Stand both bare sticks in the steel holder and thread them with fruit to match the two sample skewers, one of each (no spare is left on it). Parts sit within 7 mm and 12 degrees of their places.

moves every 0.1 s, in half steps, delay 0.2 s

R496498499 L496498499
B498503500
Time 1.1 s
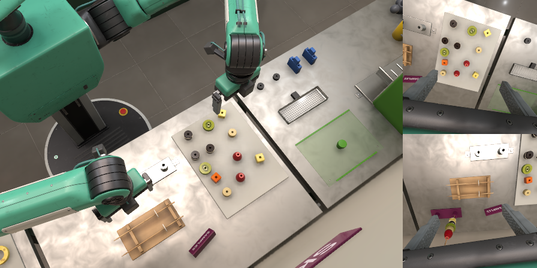C568 R459709288500600500577500563110e369666265 L524708360500600501577499563110e521666452

B492511500
B484521499
B476531499
R500494512 B470539500
L501498508 B466545500
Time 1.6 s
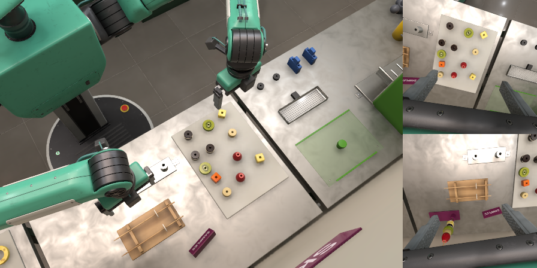C568 R461709297500600501577500563110e371666275 L526708368500600501577499563110e523666461

B464548499
B462550499
B463549499
B466544499
B470539500
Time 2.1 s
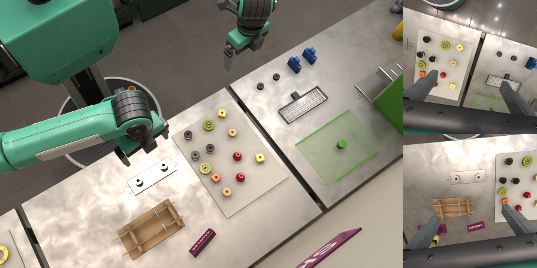C568 R469708333500600500578500563110e378666307 L535708404500600501578500563110e531666493

B476531500
B483523500
B491512500
hold
hold
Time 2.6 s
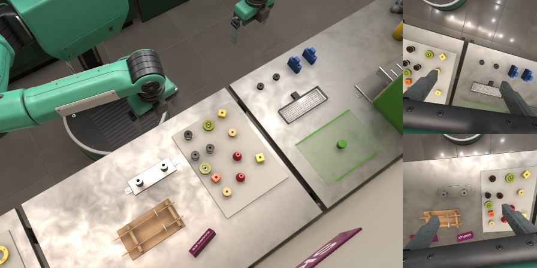C568 R473708349500600500578500563110e382666325 L539708420500600501578500563110e536666510

hold
hold
hold
hold
hold
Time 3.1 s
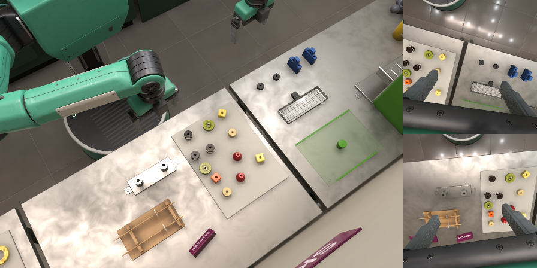C568 R473709348500600500578500563110e383666325 L539708419500600501578500563110e535666511

hold
hold
hold
R498498502500546500500
R498498502500590500500
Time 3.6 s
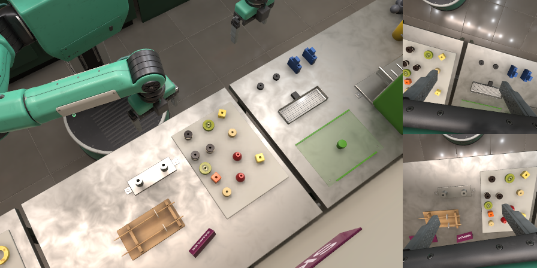C568 R473709348500600500578500563110e382666325 L539708419500600501578500563110e536666511

R496498501500606500500e496474512
R496498499500608500500
R496498499500608500500
R496498499498608500500e497472516
R498498502498608500500
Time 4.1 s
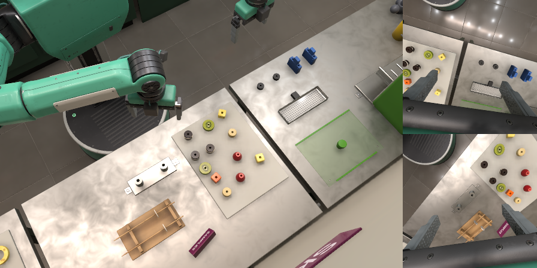C568 R473709348499600501593501464110e381660328 L539708419500600501578500563110e536666511

R498498502500608500500
R498498502500608498500e499472518
R496498499500608498500
R496496501500608500500
R496498501500608500500e504468525
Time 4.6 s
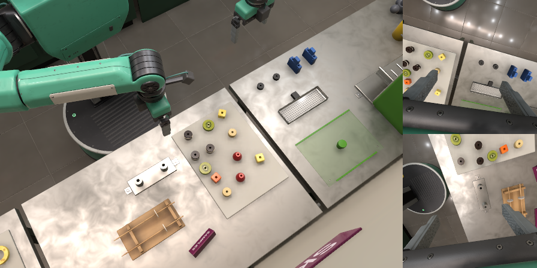C568 R473709348500600500528500404110e380651333 L539708419500600501578500563110e535666511

R498498500498608500500
R498498502498608500500
R496498501500608500500e505468529
R496498499500608500500
R496498499500606500500
